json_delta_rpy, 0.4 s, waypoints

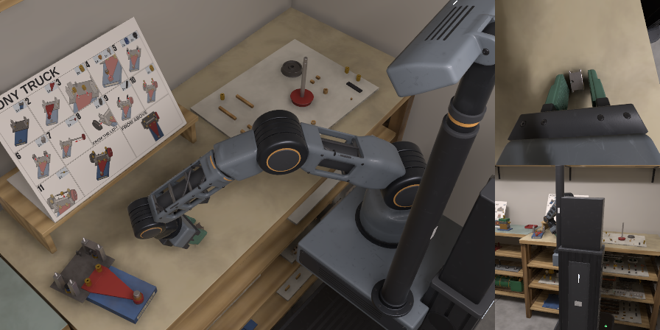R 396 322 23, -7 -58 -81, -99 13 0, 35. Base. Camera -237 817 1186, 44 -48 -76, -73 -68 0

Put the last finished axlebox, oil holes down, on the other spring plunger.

{"arm": {"position": {"x": -0.1, "y": -0.1, "z": 0.2}, "grip": 0.00}}
